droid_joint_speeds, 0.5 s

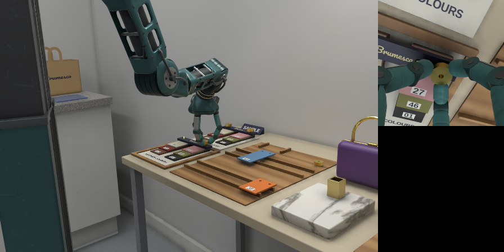R joints -37 16 78 37 -79 112, 375 305 843, -1 -1 -100, 23 -97 1, 20, tips 0 -19 151, 16 9 151, -16 9 151. Torso joints 773. Base. Camera 4 -830 1193, 26 93 -24, 96 -28 -4

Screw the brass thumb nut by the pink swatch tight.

[-0.21, -0.19, 0.26, -0.86, 0.61, 1.64, 0.83, 0.000, -0.016, 0.005, 0.017, 0.010, 0.007, -0.022, 0.012, 0.010, 0.000, 0.000, 0.000, 0.000]
